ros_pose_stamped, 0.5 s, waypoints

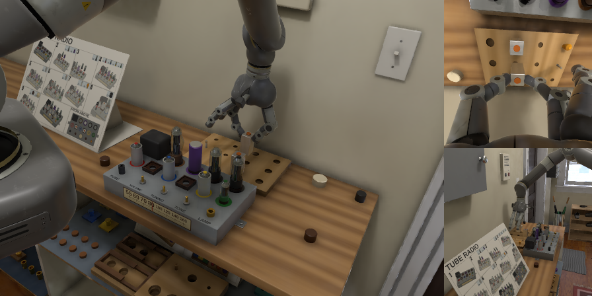R 701 155 119, 4 7 -100, -34 94 5, 23, tips 0 -26 175, 30 109 168, 0 21 177, -30 107 170. Base. Camera 53 -463 610, 57 63 -52, 77 -63 7
pose: {position: {x: 0.7014, y: 0.1547, z: 0.1194}, orientation: {x: -0.173, y: 0.984, z: 0.032, w: 0.025}}
gripper: {position: 0.0234}
thumb: {thumb_x: 0.0000, thumb_y: -0.0256, thumb_z: 0.1749}
index: {index_x: 0.0303, index_y: 0.1087, index_z: 0.1684}
middle: {middle_x: 0.0000, middle_y: 0.0211, middle_z: 0.1767}
ring: {ring_x: -0.0303, ring_y: 0.1070, ring_z: 0.1703}
base: {forward: 0.0000, left: 0.0000, turn_left: 0.000}

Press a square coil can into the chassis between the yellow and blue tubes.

pose: {position: {x: 0.6263, y: 0.1579, z: 0.1960}, orientation: {x: -0.173, y: 0.984, z: 0.032, w: 0.023}}
gripper: {position: 0.0087}
thumb: {thumb_x: 0.0000, thumb_y: -0.0041, thumb_z: 0.1667}
index: {index_x: 0.0303, index_y: 0.0950, index_z: 0.1765}
middle: {middle_x: 0.0000, middle_y: -0.0111, middle_z: 0.1615}
ring: {ring_x: -0.0303, ring_y: 0.1080, ring_z: 0.1700}
